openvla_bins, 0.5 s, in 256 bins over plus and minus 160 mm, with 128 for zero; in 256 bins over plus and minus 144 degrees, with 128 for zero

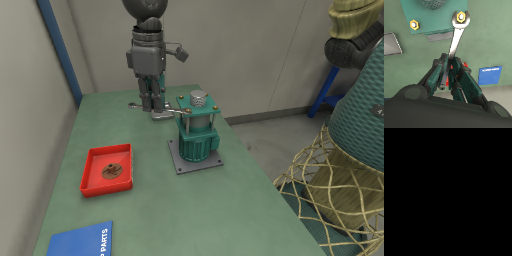R -100 -65 487, -5 79 61, -14 60 -79, 14. Camera 1234, 5 -79 -61

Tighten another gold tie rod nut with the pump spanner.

129 124 133 128 132 131 0
